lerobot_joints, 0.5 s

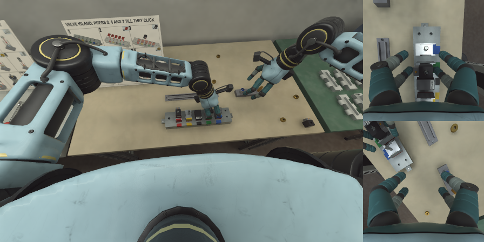R joints 94 87 -95 120 -84 78 -119, 411 -330 165, 11 19 -98, 87 -48 0, 67, tips 19 -42 131, 19 42 131, -19 41 131, -19 -41 131. L joints 90 1 -106 92 89 -49 90, 367 -176 92, -1 -42 -91, -100 2 0, 58, tips 19 37 131, 19 -37 131, -19 -30 130, -19 29 130. Torso joints 715. Base. Camera 112 -8 571, 39 -4 -92, -9 -100 0
{"right_j1.pos": 94.4, "right_j2.pos": 87.2, "right_j3.pos": -94.8, "right_j4.pos": 119.6, "right_j5.pos": -84.3, "right_j6.pos": 78.3, "right_j7.pos": -119.3, "right_grip.pos": 60, "right_thumb_x.pos": 18.6, "right_thumb_y.pos": -41.6, "right_thumb_z.pos": 131.0, "right_index_x.pos": 18.6, "right_index_y.pos": 41.5, "right_index_z.pos": 131.2, "right_middle_x.pos": -18.6, "right_middle_y.pos": 40.9, "right_middle_z.pos": 131.4, "right_ring_x.pos": -18.6, "right_ring_y.pos": -41.4, "right_ring_z.pos": 131.1, "left_j1.pos": 89.8, "left_j2.pos": 0.7, "left_j3.pos": -105.6, "left_j4.pos": 91.7, "left_j5.pos": 89.3, "left_j6.pos": -49.2, "left_j7.pos": 90.0, "left_grip.pos": 51, "left_thumb_x.pos": 18.6, "left_thumb_y.pos": 37.0, "left_thumb_z.pos": 131.2, "left_index_x.pos": 18.6, "left_index_y.pos": -36.7, "left_index_z.pos": 131.3, "left_middle_x.pos": -18.6, "left_middle_y.pos": -30.1, "left_middle_z.pos": 129.7, "left_ring_x.pos": -18.6, "left_ring_y.pos": 28.8, "left_ring_z.pos": 129.8, "t1.pos": 715.3, "forward.pos": 0.0, "left.pos": 0.0, "turn_left.pos": 0.0}

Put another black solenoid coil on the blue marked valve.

{"right_j1.pos": 93.1, "right_j2.pos": 96.4, "right_j3.pos": -94.8, "right_j4.pos": 122.5, "right_j5.pos": -87.2, "right_j6.pos": 75.2, "right_j7.pos": -107.6, "right_grip.pos": 47, "right_thumb_x.pos": 18.6, "right_thumb_y.pos": -33.1, "right_thumb_z.pos": 130.6, "right_index_x.pos": 18.6, "right_index_y.pos": 31.2, "right_index_z.pos": 130.8, "right_middle_x.pos": -18.6, "right_middle_y.pos": 31.2, "right_middle_z.pos": 130.9, "right_ring_x.pos": -18.6, "right_ring_y.pos": -31.1, "right_ring_z.pos": 130.6, "left_j1.pos": 93.5, "left_j2.pos": 7.3, "left_j3.pos": -103.0, "left_j4.pos": 99.0, "left_j5.pos": 91.5, "left_j6.pos": -52.6, "left_j7.pos": 90.0, "left_grip.pos": 52, "left_thumb_x.pos": 18.6, "left_thumb_y.pos": 36.7, "left_thumb_z.pos": 131.1, "left_index_x.pos": 18.6, "left_index_y.pos": -36.6, "left_index_z.pos": 131.3, "left_middle_x.pos": -18.6, "left_middle_y.pos": -36.2, "left_middle_z.pos": 130.7, "left_ring_x.pos": -18.6, "left_ring_y.pos": 37.1, "left_ring_z.pos": 131.1, "t1.pos": 715.3, "forward.pos": 0.1, "left.pos": 0.2, "turn_left.pos": 0.0}
